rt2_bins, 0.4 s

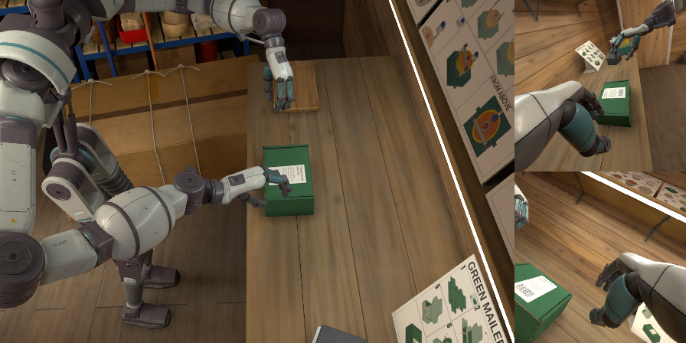R 606 -249 195, 53 21 -82, 78 25 57, 50, tips 21 23 153, 33 93 155, 9 93 155. L 594 163 191, -13 -20 -97, -57 82 -9, 50, tips 21 -23 153, 34 -93 155, 9 -93 154. Base. Camera 694 -1173 1278, -9 68 -73, 100 7 -5

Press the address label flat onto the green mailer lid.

0 126 129 129 128 128 128 148 128 128 128 128 128 128 128 128 128 128 128 128 128 128 128 148 128 128 128 128 128 128 128 128 128 128 128 128
